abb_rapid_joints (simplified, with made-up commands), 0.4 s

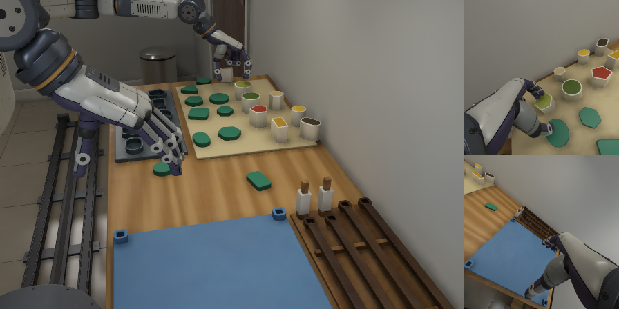R joints 54 116 -37 131 -81 61 -154, 371 -414 273, 0 0 -100, 100 0 0, 96, tips 15 -12 123, 21 106 124, 4 106 125, -13 107 122, -28 104 102. L joints 74 57 -77 79 79 -48 28, 674 337 84, 0 -25 -97, -100 -1 0, 65, tips 15 -7 124, 24 -87 125, 7 -87 125, -10 -40 66, -22 -39 59. Torso joints 618. Base. Camera 397 -931 582, 18 84 -51, 98 -21 -1
T_ROB_R: MoveAbsJ [54.1,116.2,-36.7,130.8,-80.9,61.0,-153.8], v10, fine, tool0;
T_ROB_R: g_MoveTo 96.0;
T_ROB_R: Set_thumb [15.0,-12.0,123.1];
T_ROB_R: Set_index [21.1,105.7,124.2];
T_ROB_R: Set_middle [4.0,106.3,125.3];
T_ROB_R: Set_ring [-12.5,106.7,121.6];
T_ROB_R: Set_little [-28.1,104.4,102.2];
T_ROB_L: MoveAbsJ [73.9,56.9,-77.2,79.3,78.8,-48.4,28.0], v10, fine, tool0;
T_ROB_L: g_MoveTo 64.7;
T_ROB_L: Set_thumb [15.0,-7.1,124.1];
T_ROB_L: Set_index [23.8,-86.9,125.4];
T_ROB_L: Set_middle [6.6,-86.7,125.4];
T_ROB_L: Set_ring [-9.8,-40.3,65.7];
T_ROB_L: Set_little [-21.7,-39.2,59.1];
Set_torso [617.9];
Set_base [0.0,0.0,0.0];

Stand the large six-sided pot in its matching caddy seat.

T_ROB_R: MoveAbsJ [54.2,116.2,-36.8,130.8,-80.8,61.0,-153.8], v10, fine, tool0;
T_ROB_L: MoveAbsJ [74.9,50.9,-77.2,70.5,77.4,-48.9,24.9], v100, fine, tool0;
T_ROB_L: Set_thumb [14.6,-6.9,124.1];
T_ROB_L: Set_index [23.8,-87.0,125.5];
T_ROB_L: Set_middle [6.5,-86.4,125.4];
T_ROB_L: Set_ring [-9.8,-40.4,65.2];
T_ROB_L: Set_little [-21.4,-39.9,59.2];
Set_base [0.0,-0.1,0.0];
